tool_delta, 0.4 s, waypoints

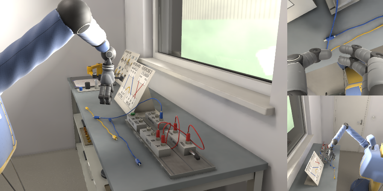R -198 427 1410, -6 100 -1, -15 -2 -99, 14, tips 0 -19 159, 15 18 160, -15 18 160. Base. Camera 538, 0 27 96, 100 1 0

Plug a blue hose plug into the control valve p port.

R432456542490469513499t500500500i500501500m500501500 B500500500
